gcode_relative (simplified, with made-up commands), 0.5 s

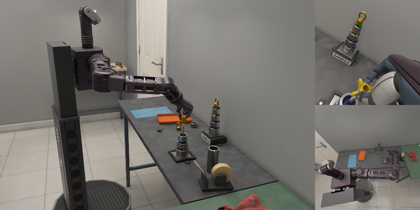R 326 -556 1005, 5 21 -98, 97 -23 0, 4, tips 13 28 104, 13 52 105, 6 38 53, -8 36 47, -18 35 43. Base. Camera -327 -1505 1478, 45 83 -34, 88 -48 1

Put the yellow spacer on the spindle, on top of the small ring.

G91 G1 X0.6 Y2.6 Z-12.2 A0.0 B0.0 C-0.2 S0.0
